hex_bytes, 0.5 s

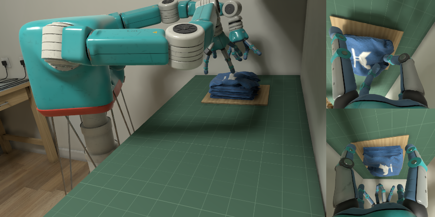R 204 220 955, 27 92 28, -25 -22 95, 126, tips 0 -73 123, 72 0 123, 0 73 123, -72 0 123. L 321 248 1111, 15 98 -16, 83 -4 56, 15, tips 0 18 121, 93 0 112, 0 -11 119, -94 0 111. Base. Camera 393, -4 37 93, 99 11 0

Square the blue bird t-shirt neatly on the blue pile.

8067A47F279C7E27D600080080080080080080080080080080080080079A8198D782F7B6812C7C80089184E8168007E780070C87F7E88007F0800800800
